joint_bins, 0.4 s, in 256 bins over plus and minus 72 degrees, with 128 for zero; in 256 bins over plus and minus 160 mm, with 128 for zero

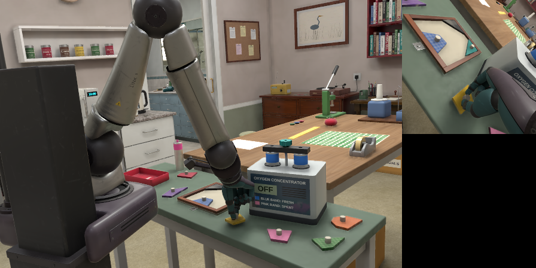R joints 88 34 27 131 -99 -19 35, 299 -246 31, 0 1 -100, 100 -1 0, 2, tips 15 35 124, 15 61 125, 6 43 74, -10 40 66, -21 40 59. Torso joints 654. Camera -578 -569 451, 89 41 -19, 41 -91 -8

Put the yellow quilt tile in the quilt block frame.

122 99 123 132 108 117 170 0 129 130 128 129 127 128 128 128 124 128 128 124 128 129 125 128
